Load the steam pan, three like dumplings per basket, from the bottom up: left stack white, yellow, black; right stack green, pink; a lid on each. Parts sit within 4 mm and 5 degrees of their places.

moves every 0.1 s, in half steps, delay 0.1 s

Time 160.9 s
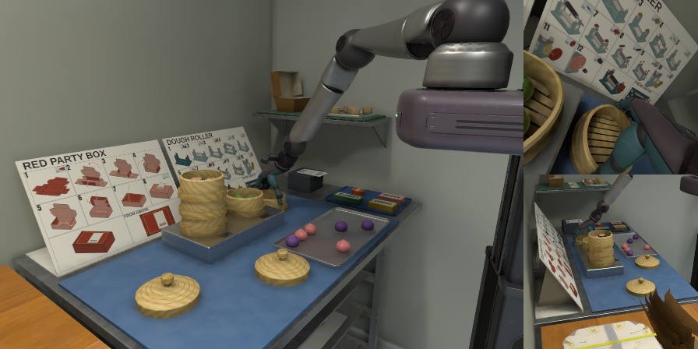C516 R503602557500600499437501578096t516481620i521612621m504611623r487607621l472602603e557480497

R499412496t497508501r501496501
R496388490
R493374482
R485370469
R476378452
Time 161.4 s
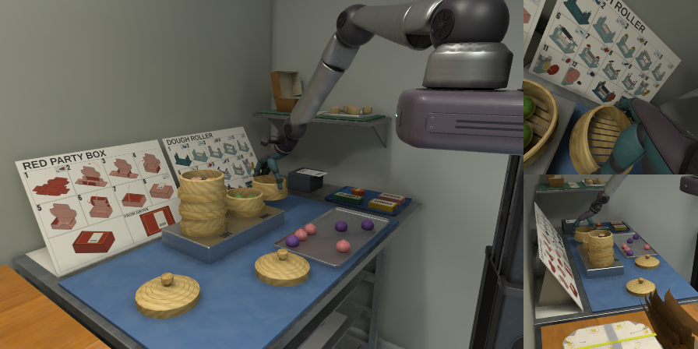C516 R502586557500600500437500578096t515482619i521612621m504611623r487607621l472602603e556464495

R462400430
R450426410
R440460395
R436490388
R436514385t497506502i499487505m501493502
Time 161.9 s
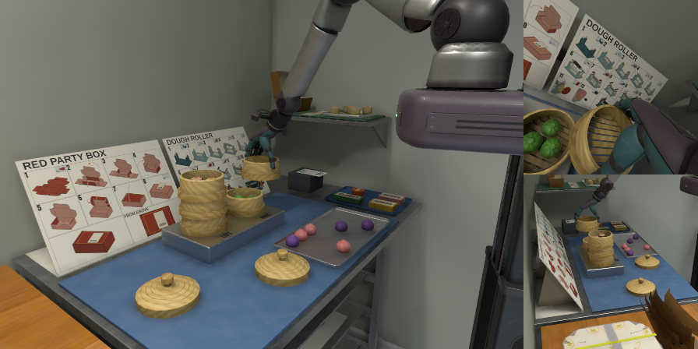C516 R494567543500600500437500578096t515482619i521612621m504611623r487607621l472602603e545443484

R441526394
R455534417
R471534444
R487524471
R496512487
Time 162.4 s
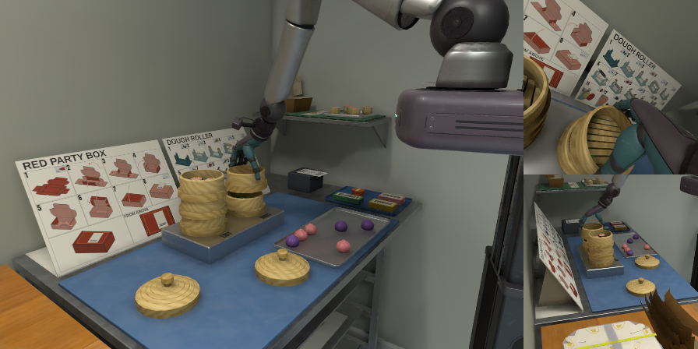C516 R483572523500600500437500578096t514480619i522612622m504610624r487606622l472602603e526443469

hold
hold
Rt499508502i498488504r501496501
hold
hold
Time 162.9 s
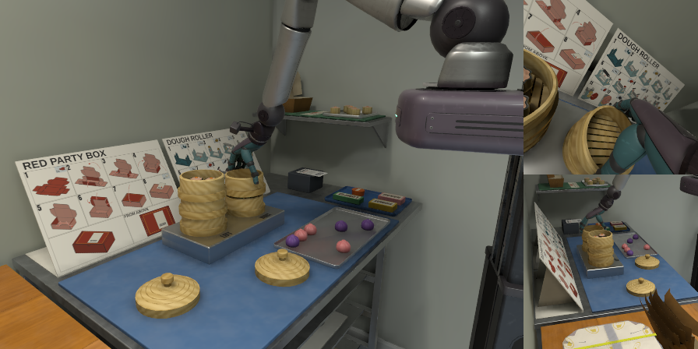C516 R482574522500600500437500578096t514480619i522612622m504610624r487606622l472602603e524444468

hold
R503498500
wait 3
R501502501
R501508501500500503500t500507502
R501514501
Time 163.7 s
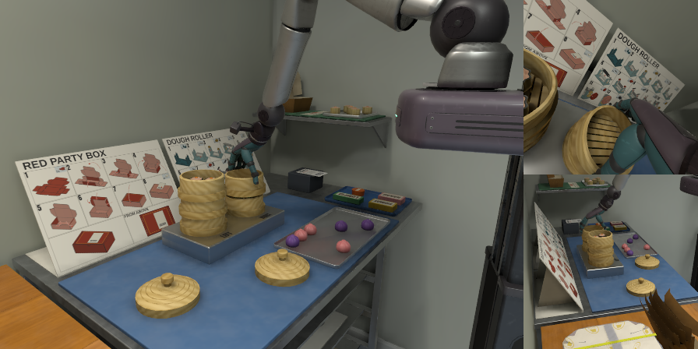C516 R482574522500600500437500578096t515480619i521612622m504610624r487606622l472602603e524444469

R500518500
R500516500
R501514499
hold
Rt497508502
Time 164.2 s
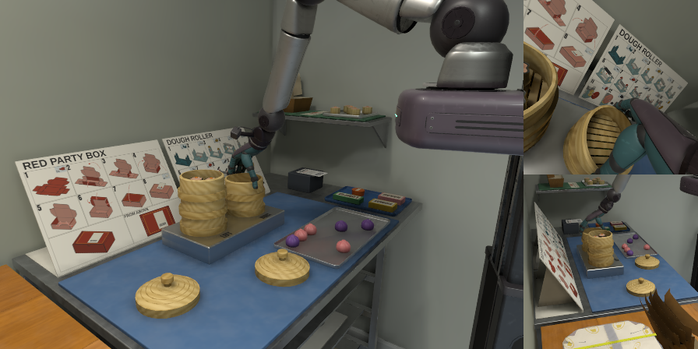C516 R482578522499600500437500578096t516480619i521612622m504610624r487606622l472602603e524447470

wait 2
Rt499504501i499494502m500497500r501498501
R501498499t501500500i500499500m500499500r500499500
R501496499t500498499i500502499m500502499r500502499l500502498
R501492499t500496498i500504498m500504498r500504498l500504497
R501486499t500492495i500511492m500507494r500517490l500512492
R501480499t501492494m500511492r500514491l500511492
R501462499t497497497i500505495m500508494r500508494l500509493
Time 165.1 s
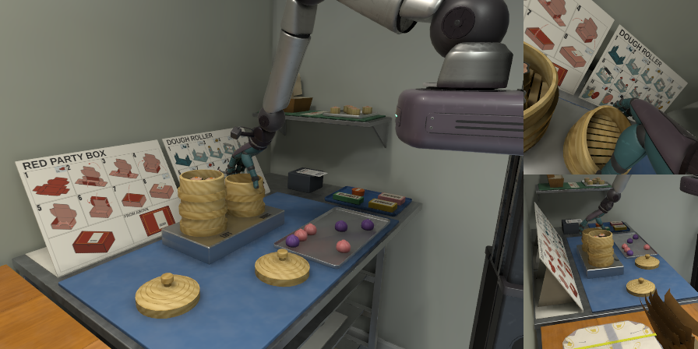C516 R482577522499600500437499578096t516475616i521617618m504614621r487613618l472608599e524447470

R501446499t498501500i500500499r500502498
R501438501l499504496
R503446500i500499501l499502498
R503464500
R501480499
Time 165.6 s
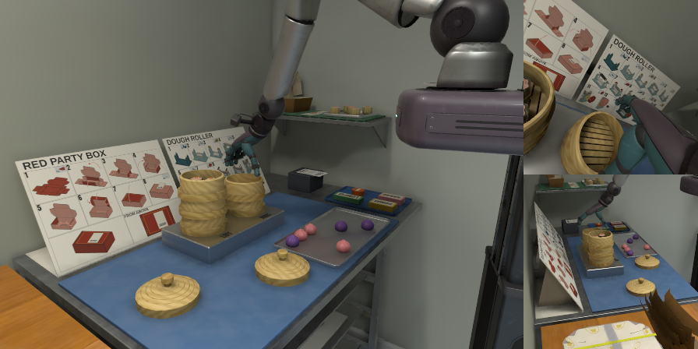C516 R482568522499600500437499578096t515472614i521622614m504622615r487622612l472616593e527439468

hold
Rl500502498
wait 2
Ri499499501m500498501
Rt500503503i497496504m500485503r500491503l500501499
Rt501508506i496490507m500445495r500457504l501480512
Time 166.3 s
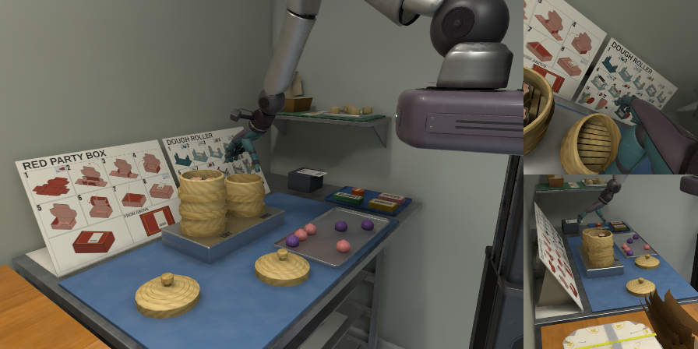C516 R482566522499600500437499578096t515472614i521621615m504621616r487622612l472617593e528437468

Rt500513507i496487507m501432473r502426480l504442509
Rt503512506i497488505m502447461r503435455l507427480
Rt502508504r504467454l505450455
Rt499504501m501494487r501493475l503484460
Rt498501500m500498493l501499484
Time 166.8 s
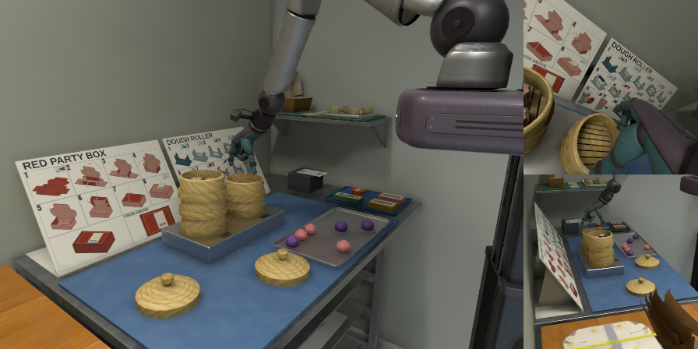C516 R482566522499600500437499578074t517486623i516606623m506546582r490541575l478540578e528437468

Rm500499495r500500498l501500497
Rr500500499l501500498
R504498499t500511502i500490502l500500497
R518492490500502500500t500518502i500481502l500500498
R536488477501504499500t500516501i499483501
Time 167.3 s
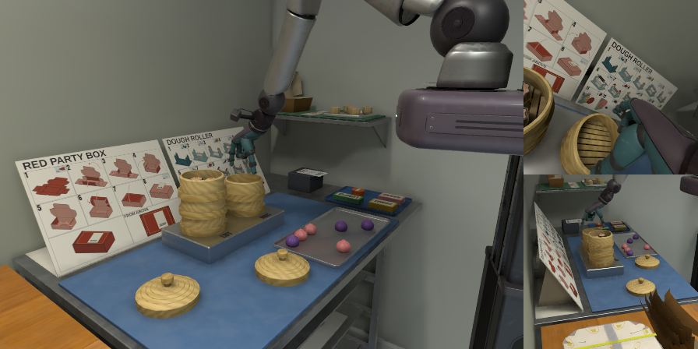C516 R482566522499600500437499578062t515494624i516599625m506544575r490540566l479539560e528437468

R563494458503512497500t500511500i500487500
R587506439504518493500t500512500i500489500
R600518427505526491500t500507500i500494500
R608526426507530490500t500504500i500495500
R610530426508534489500t500503500e428526408
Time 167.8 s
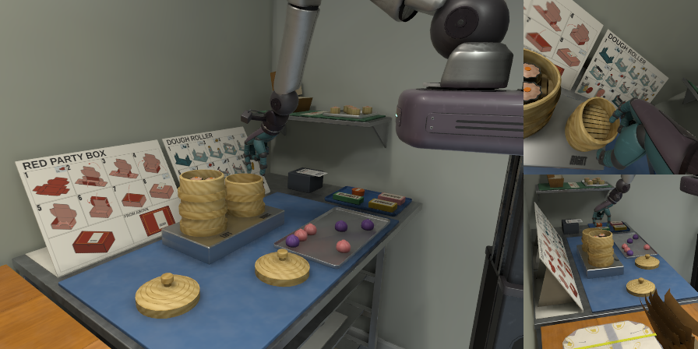C516 R496566512502600502446500584033t515513625i515579625m506544575r490540566l479539560e521434456

R612534427508534489500e428538411
R612536427507534487500t500500499i500499500
R610536429507534487500t500505499i500493499m500500498r500500498l500500499
R610538429507534487500t500503500i500497500m500500499r500500499
R610540429508534489500t500501500i500502500l501500500
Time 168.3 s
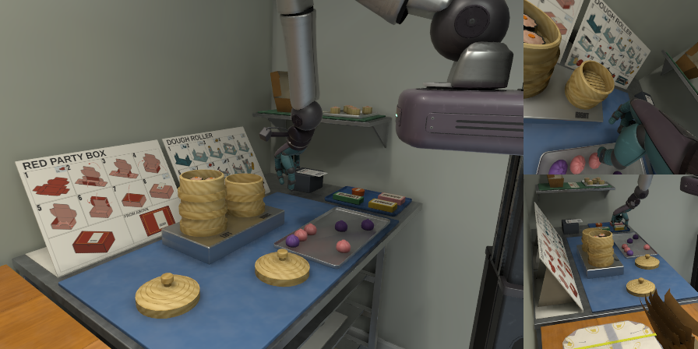C516 R519574498511599505468499595026t515517624i515573625m506544573r490540565l478539559e508442440

R609544430508534489500m500500501r500500501
R608550431507534487500t500499500
R602560434507534487500
R596570437507532487500
R584586445505530489500
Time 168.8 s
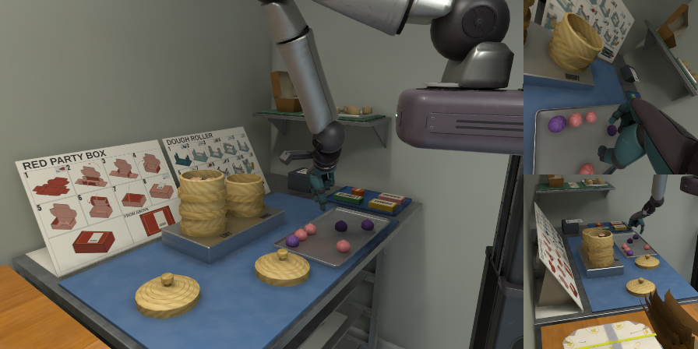C516 R539583485519598506489496599028t515517624i515577625m506544574r490540566l479539560e501456431

R570598453507528490500
R549598469504520493500
R528588482
R514568494
R507550498e503554486
